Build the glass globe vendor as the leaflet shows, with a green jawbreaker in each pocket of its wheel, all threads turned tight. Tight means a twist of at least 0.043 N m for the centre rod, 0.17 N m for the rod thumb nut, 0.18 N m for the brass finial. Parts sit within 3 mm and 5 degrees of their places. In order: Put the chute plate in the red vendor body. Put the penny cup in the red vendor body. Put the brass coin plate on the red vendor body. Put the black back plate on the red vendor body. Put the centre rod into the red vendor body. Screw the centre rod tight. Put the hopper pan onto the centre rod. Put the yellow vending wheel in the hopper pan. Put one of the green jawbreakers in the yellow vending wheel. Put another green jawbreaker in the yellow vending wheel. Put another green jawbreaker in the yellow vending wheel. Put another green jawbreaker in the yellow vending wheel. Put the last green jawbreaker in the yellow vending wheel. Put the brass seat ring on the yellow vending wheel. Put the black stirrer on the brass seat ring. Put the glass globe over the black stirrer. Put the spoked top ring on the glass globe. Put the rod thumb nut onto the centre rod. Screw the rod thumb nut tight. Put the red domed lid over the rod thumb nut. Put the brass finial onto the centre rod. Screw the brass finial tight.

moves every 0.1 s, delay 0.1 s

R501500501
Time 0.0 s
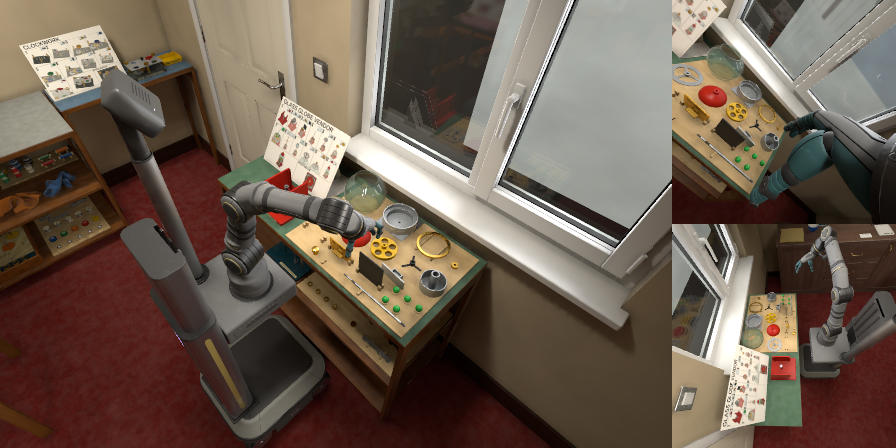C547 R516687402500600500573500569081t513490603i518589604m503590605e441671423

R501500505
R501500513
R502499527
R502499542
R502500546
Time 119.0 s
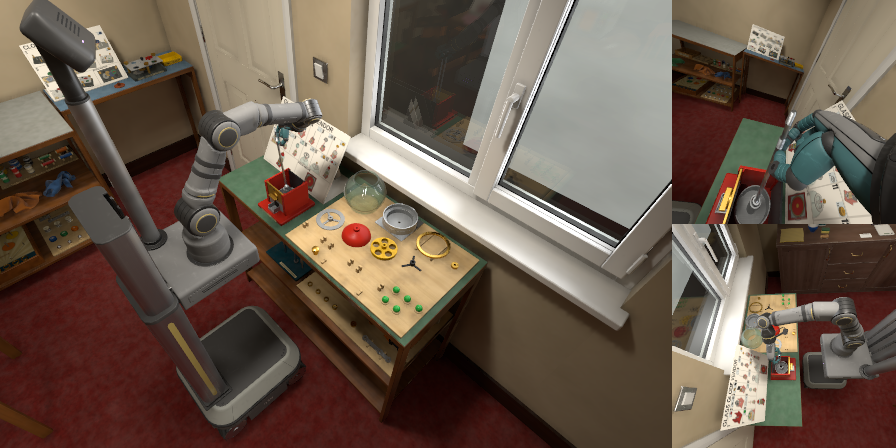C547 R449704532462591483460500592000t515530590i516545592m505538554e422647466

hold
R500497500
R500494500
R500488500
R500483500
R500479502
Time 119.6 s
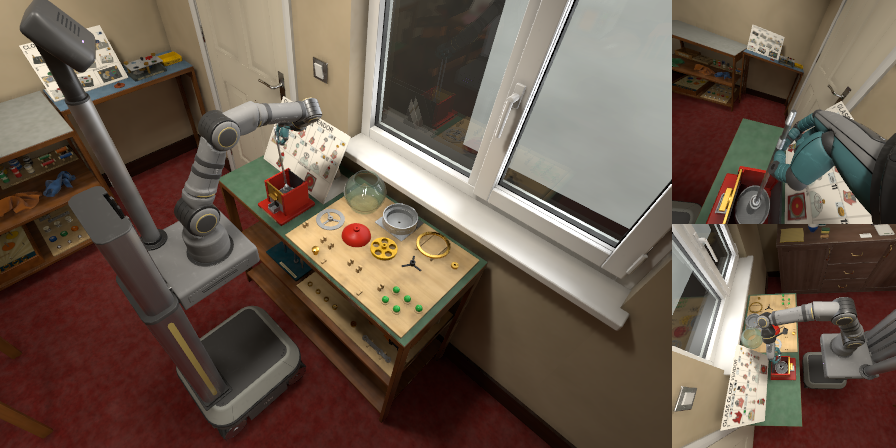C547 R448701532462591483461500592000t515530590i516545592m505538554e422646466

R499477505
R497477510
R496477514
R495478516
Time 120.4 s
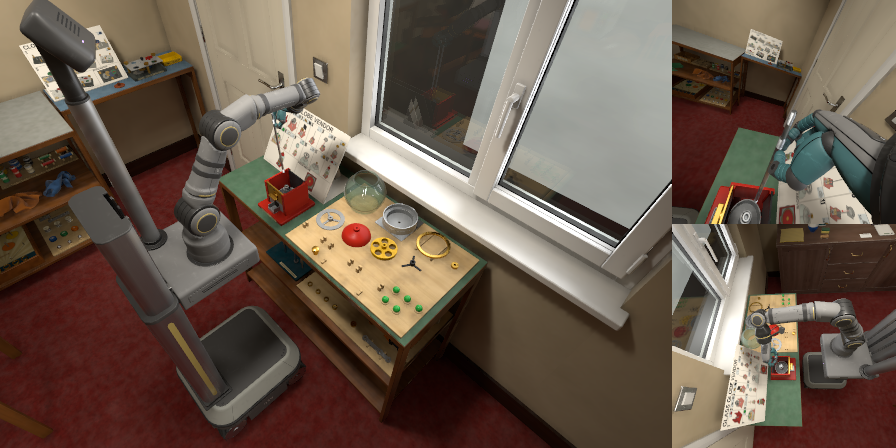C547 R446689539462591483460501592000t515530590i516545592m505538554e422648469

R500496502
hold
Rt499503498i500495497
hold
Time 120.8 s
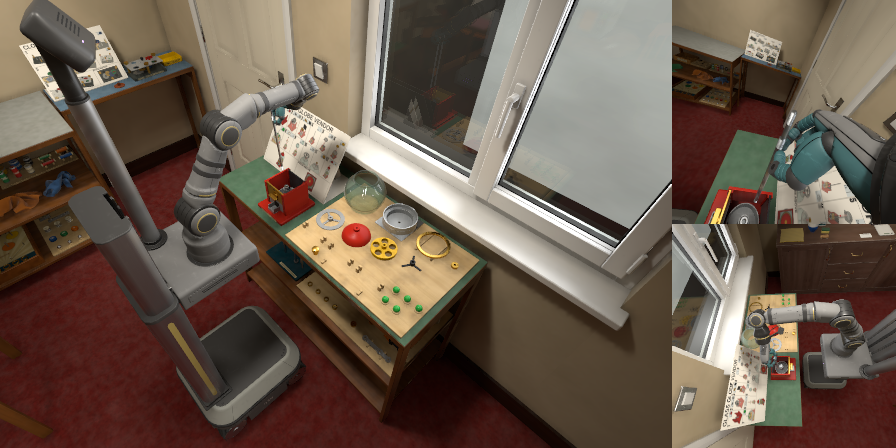C547 R446688540462591483460500592000t515530590i516545592m505538554e423648469

hold
hold
hold
hold
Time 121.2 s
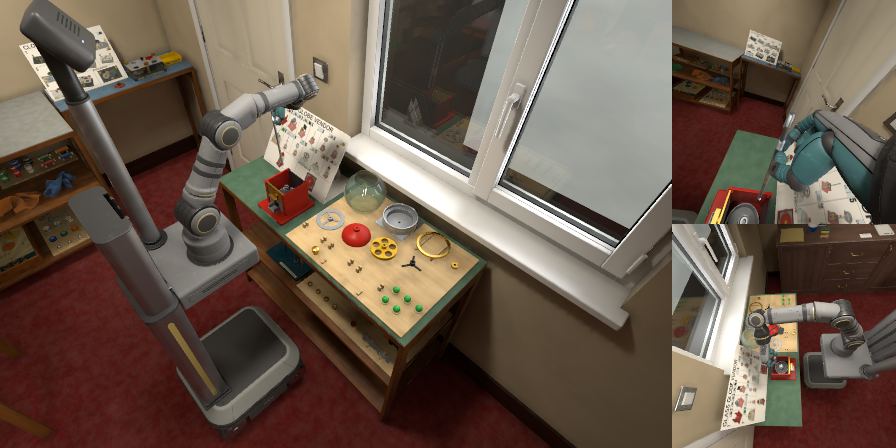C547 R446688540462591483460500592000t514530590i516545592m505537554e423648469

R501503498
R501507495
R502514491
R502519488
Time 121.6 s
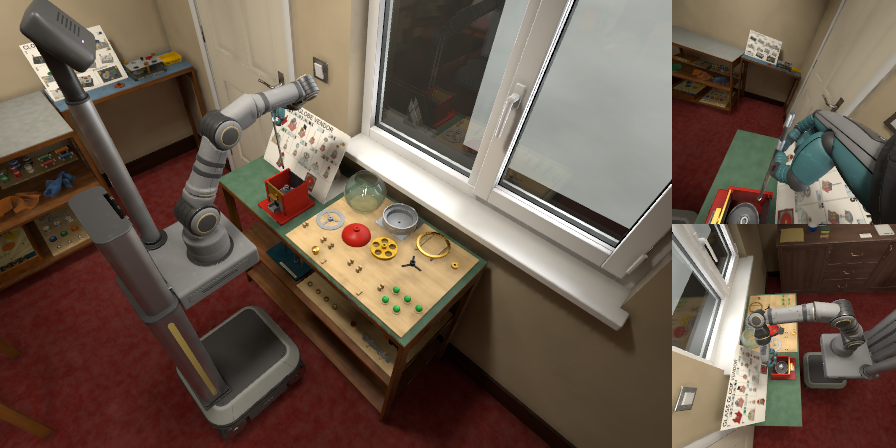C547 R446689539462591483460500592000t514530590i516545592m505537554e422647468

R502523487
R502524488
R502523491
R501522494
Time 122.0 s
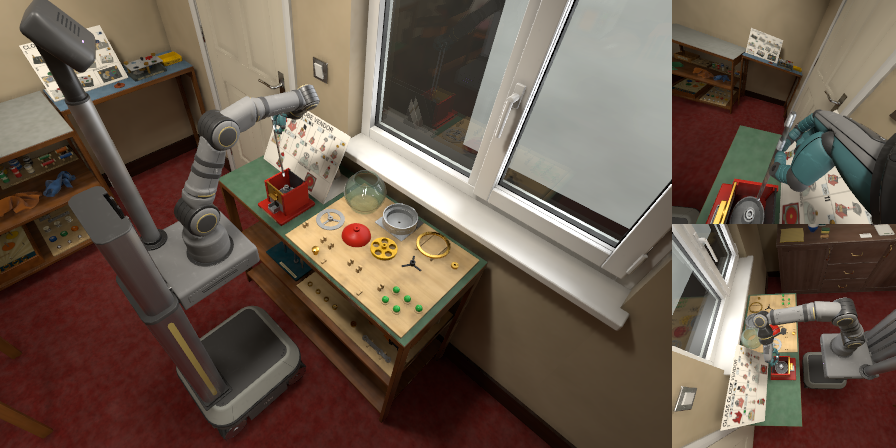C547 R446696536462591483460500592000t514530590i516545592m505537554e422646466

R501519497t501504499i501496498
R501516498
R501511499
R501507500
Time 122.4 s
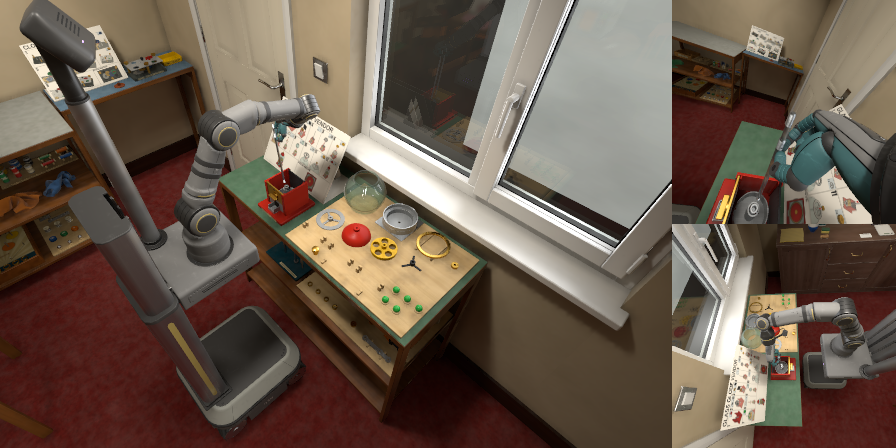C547 R447703535462591483460500592000t515530590i516545592m505537554e422647467

R500504500
hold
hold
hold
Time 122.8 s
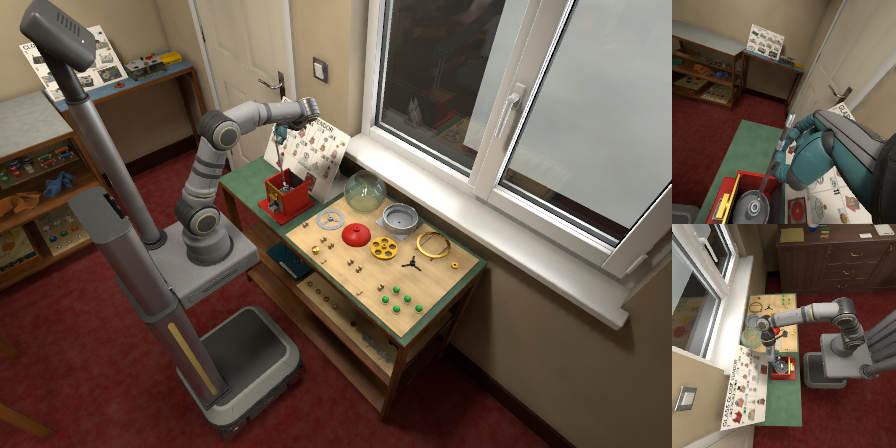C547 R447704535462591483461500592000t515530591i516545592m505537554e422647467

hold
hold
hold
R501497499
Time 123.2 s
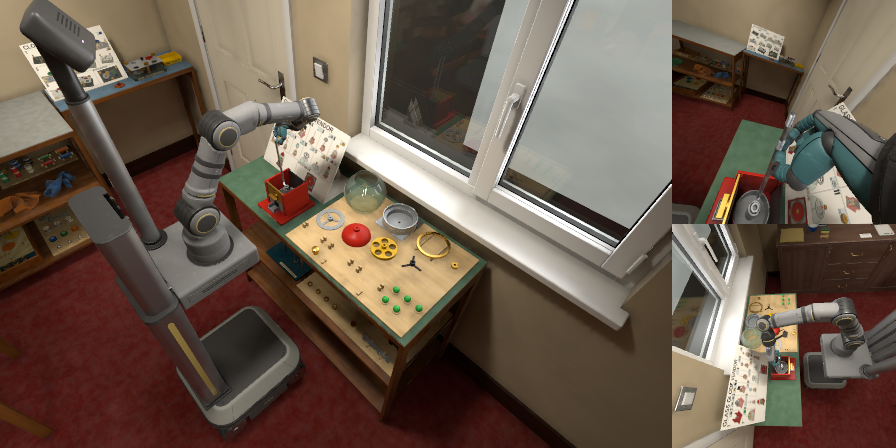C547 R447704535462591483460500592000t515530591i516545592m505537554e422647467

R501494499
R501488500
R501483500
R500479503
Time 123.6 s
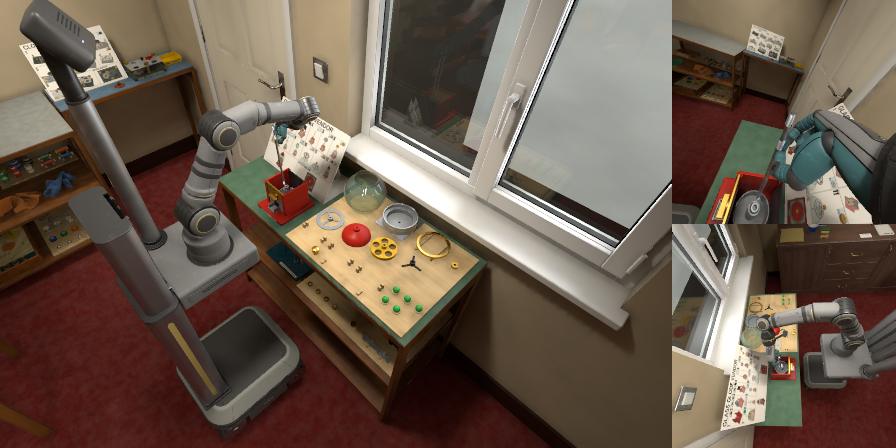C547 R447702535462591483460500592000t515530591i516545592m505537554e422646466

R498478505
R497477510
R496477513
R495478515
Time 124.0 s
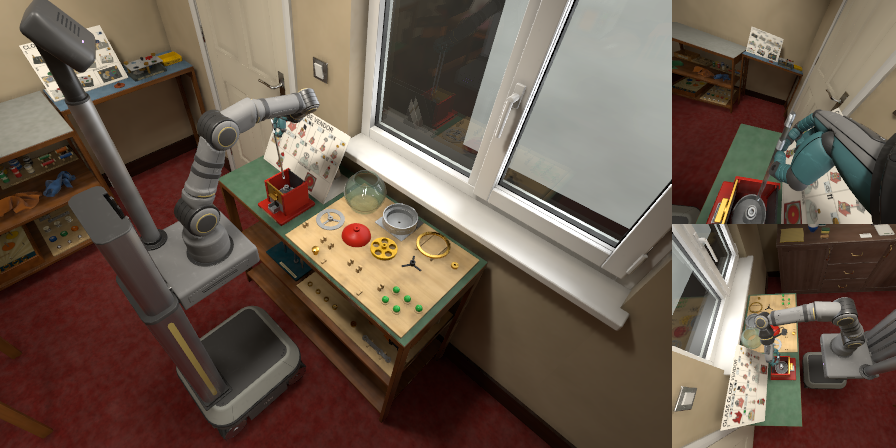C547 R446695537462591483461500592000t515530591i516545592m505537554e422647467

R495479516
R495483513
R497487510
hold
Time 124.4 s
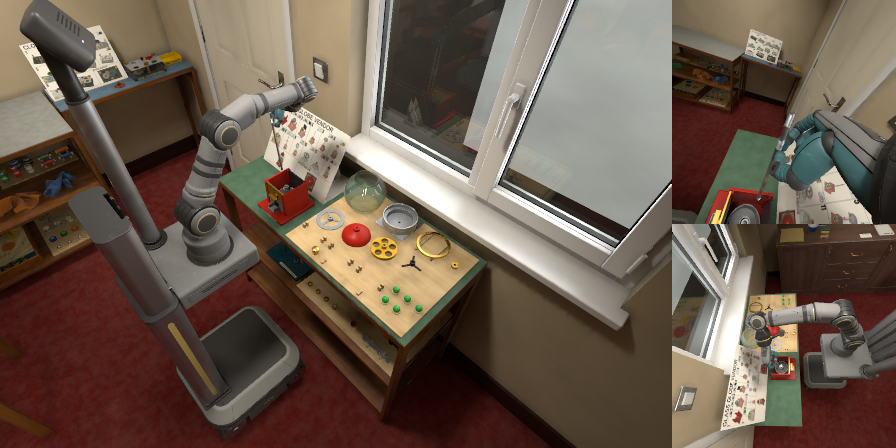C547 R444689542462591483460501592000t515530591i516545592m505537554e422648469

hold
hold
hold
hold
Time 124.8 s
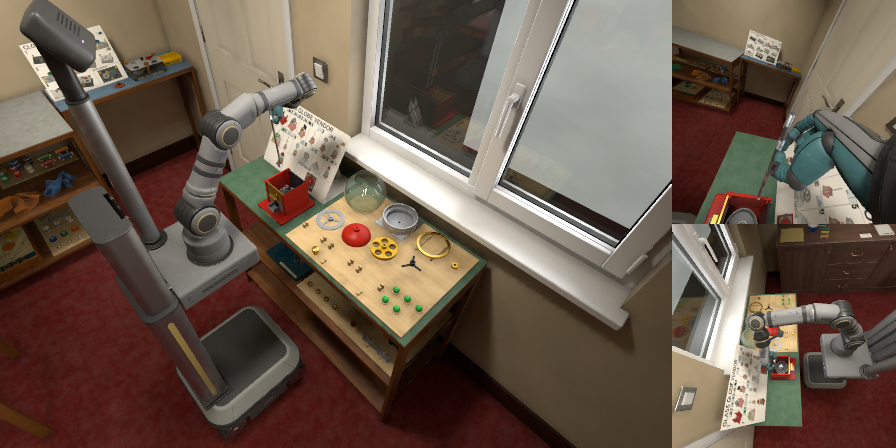C547 R444688542462591483460500592000t515530591i516545592m505537554e422648470

hold
hold
hold
hold
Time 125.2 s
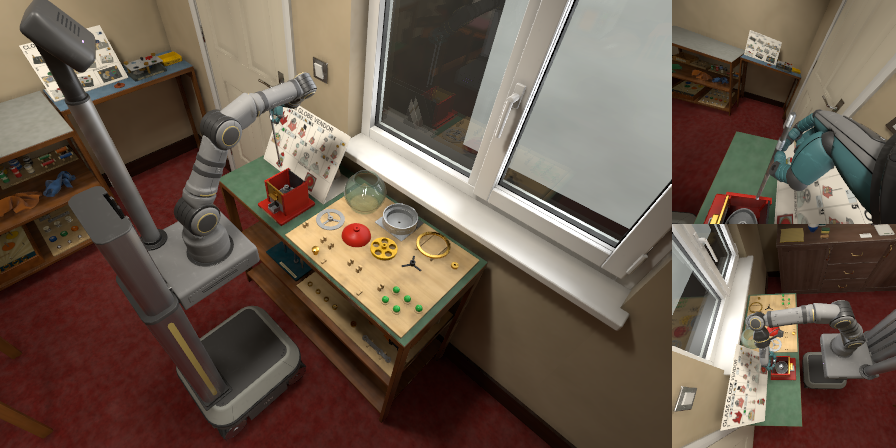C547 R444688542462591483460500592000t515530591i516545592m505537554e422648470

R499499499
R497499498
R494500495
R492501493
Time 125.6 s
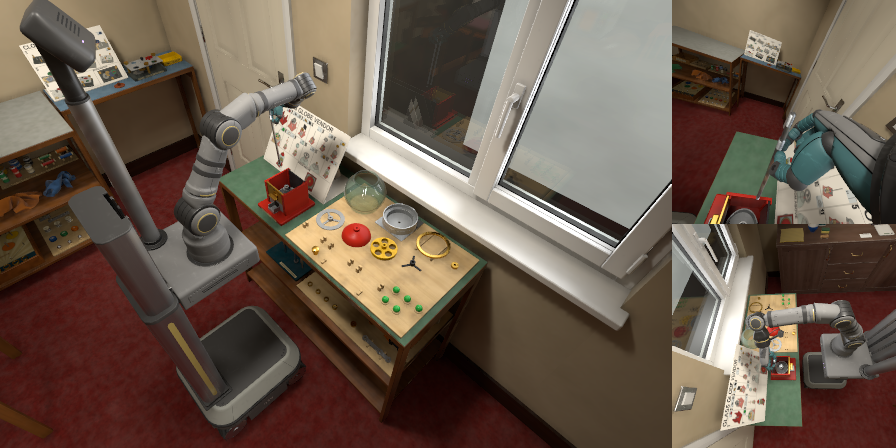C547 R444688542462591483461500592000t515530591i516545592m505537554e422647469

R490501491
R488501491
R487501490
R487501490
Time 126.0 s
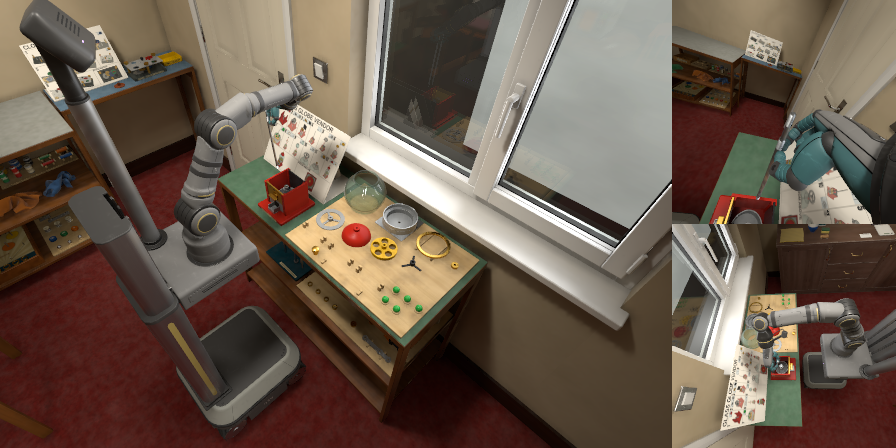C547 R440689540462591483461500592000t515530591i516545592m505537554e418645466

R488501490
R489502491
R491501493t502504498
R493501495
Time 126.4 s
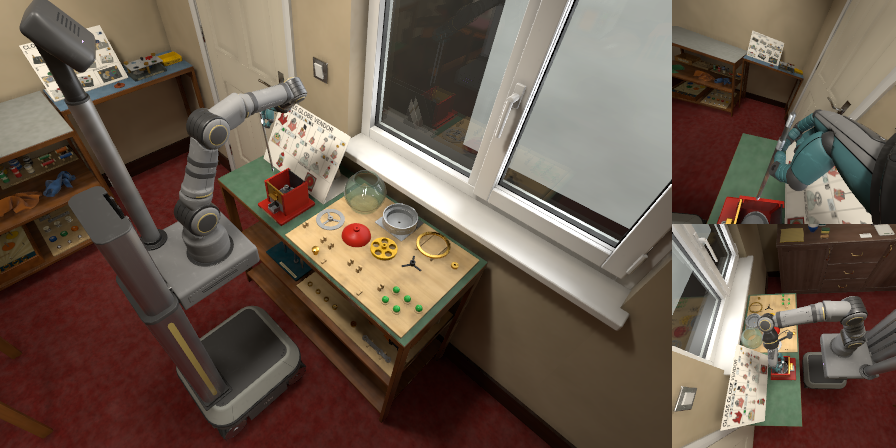C547 R436689537462591483461500592000t515530591i516545592m505537554e415643463

hold
hold
R500499499
hold
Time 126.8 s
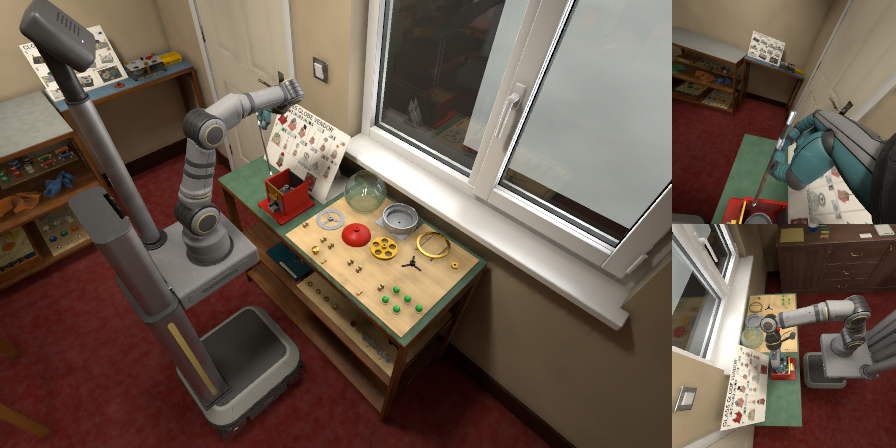C547 R435690536462591483460500592000t516530591i516545592m505537554e414642462

hold
hold
hold
R503499501
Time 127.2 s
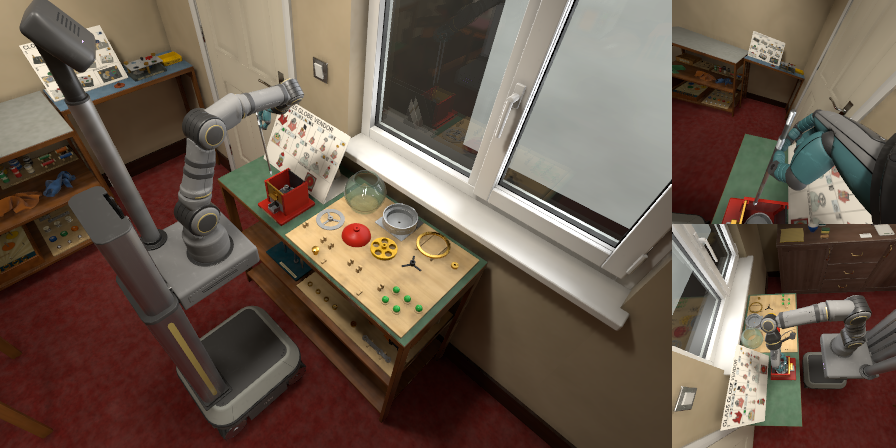C547 R434689536462591483460500592000t516530591i516545592m505537554e414642462

R504498502
R508498505
R510497506
R510498506
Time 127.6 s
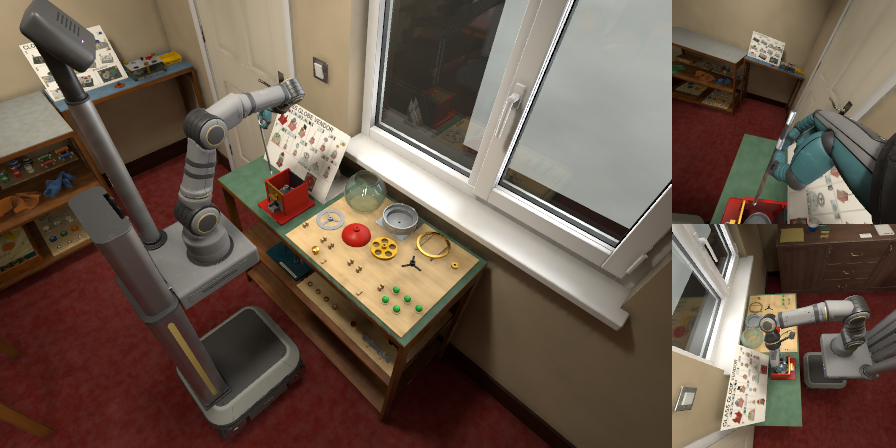C547 R436689537462591483460500592000t516530591i516545592m505537554e416643463

R508498505
hold
R503499501
hold
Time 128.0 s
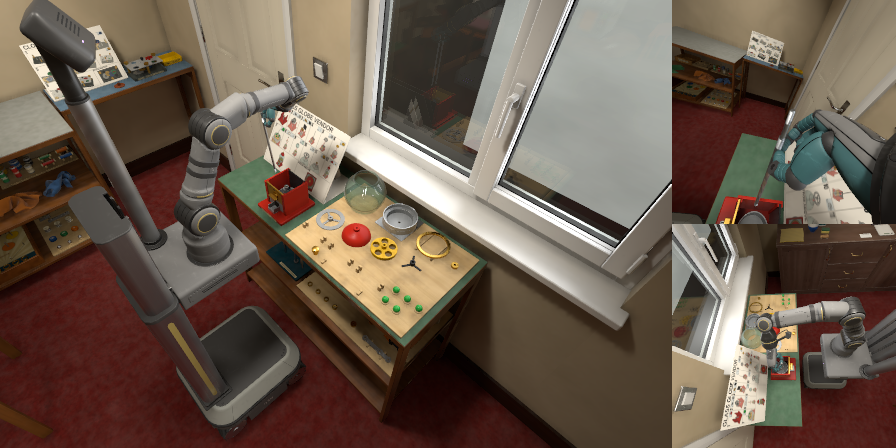C547 R438689538462591483460501592000t516530591i516545592m505537554e417644465

hold
hold
hold
hold
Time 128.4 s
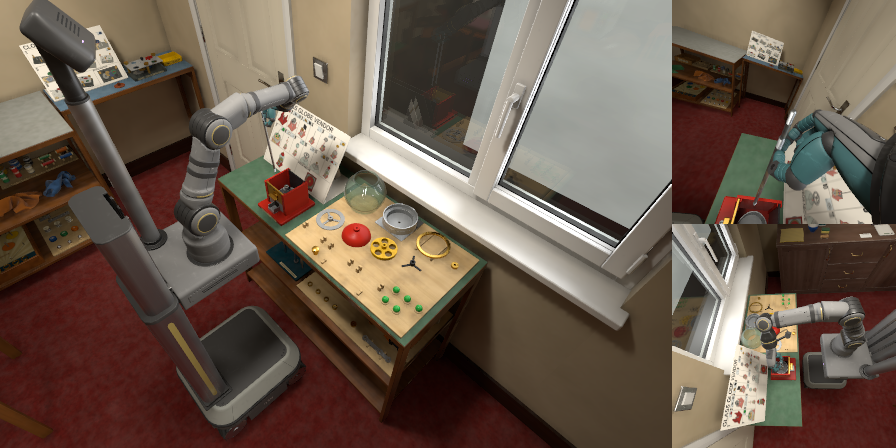C547 R438689538462591483460500592000t516530591i516545592m505537554e417644465

R500501498
R499504495
R497508491
R496513486
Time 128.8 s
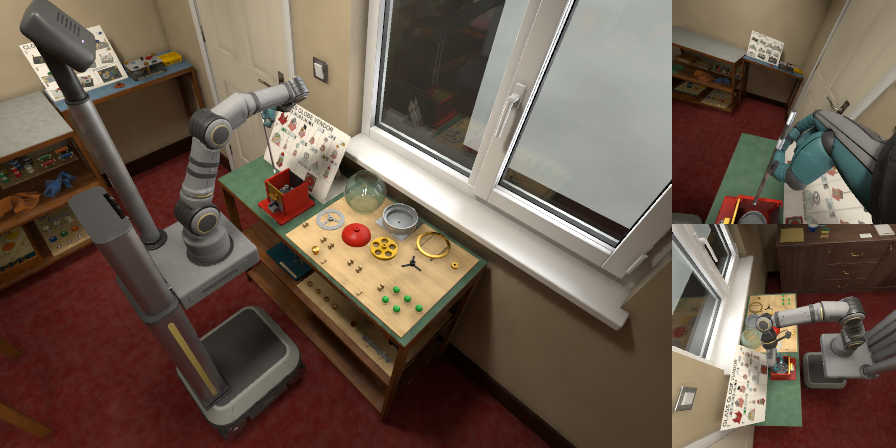C547 R438689538462591483460500592000t516530591i516545592m505537554e417644464

R494516483
R494518482
R494518481
R494518482
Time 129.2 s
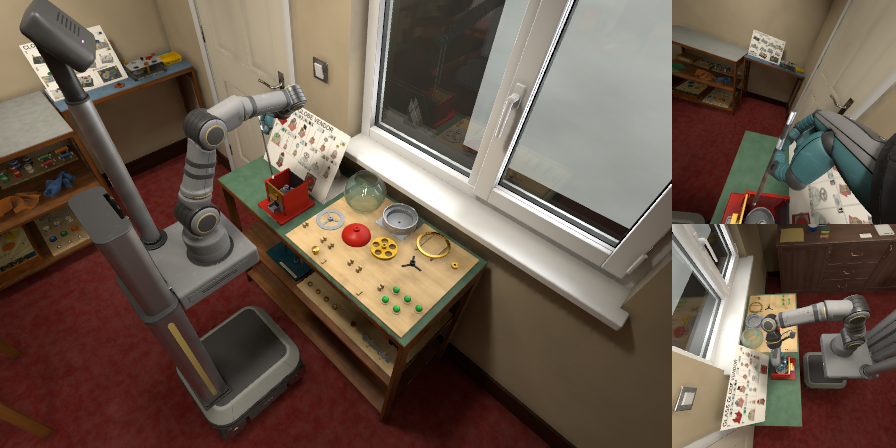C547 R436695533462591483461500592000t516530591i516545592m505537554e414642460

R495519485
R496519488
R498518493
R499516496
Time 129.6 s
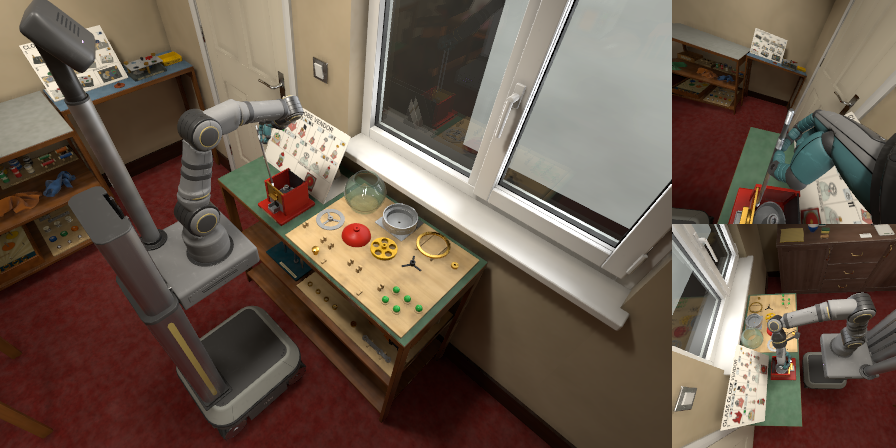C547 R434701528462591483460500592000t516530591i516545592m505537554e412641458

R500516498t499504498
R501515499
R501511500t499503499i500497499
R501506500i500497499
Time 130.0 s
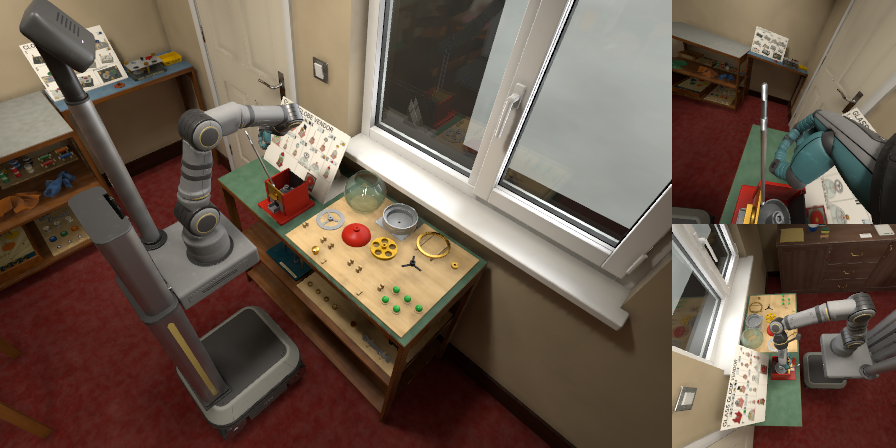C547 R434706528462591483461500592000t515532589i516542591m505537554e413641459

hold
Rt500503499
Ri501497498
hold
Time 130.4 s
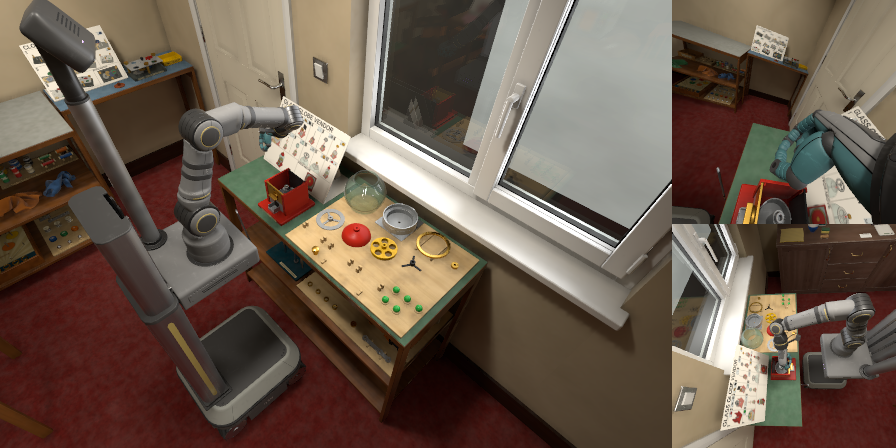C547 R434707528462591483460500592000t515533589i516542591m505537554e413641459

Rt499502500i500498499
Rt500501500m500500502
hold
Rt500502499m500499502
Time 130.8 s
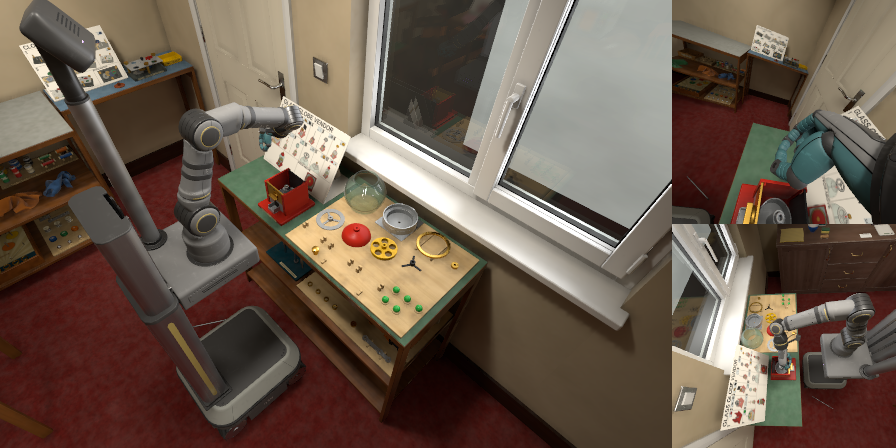C547 R434707528462591483460500592000t515533590i516542591m505537555e413641459

hold
Rm500500501 B499498500
Rm500500501 B495490500
B489477500
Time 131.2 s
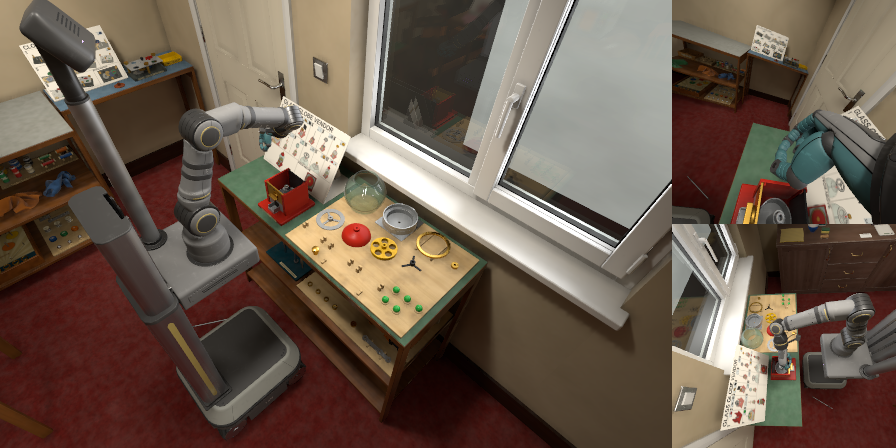C547 R434707527462591483460501592000t515533590i516542591m505537556e414641457

B482463500
B478454499
B477452499
B478455500
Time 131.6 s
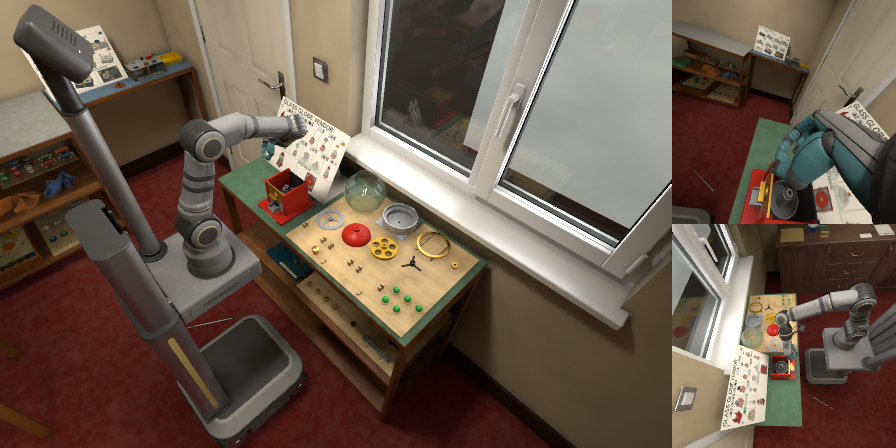C547 R440707509462591483461500592000t515533590i516542591m505536557e420641438

B482462500
B488474500
hold
Rt500501499
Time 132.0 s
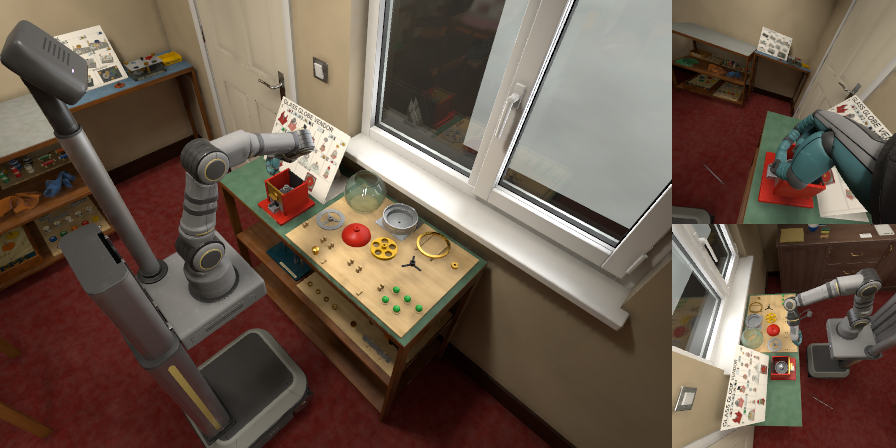C547 R445706493462591484461500592000t515533590i516542591m505536557e423641426

hold
hold
hold
hold
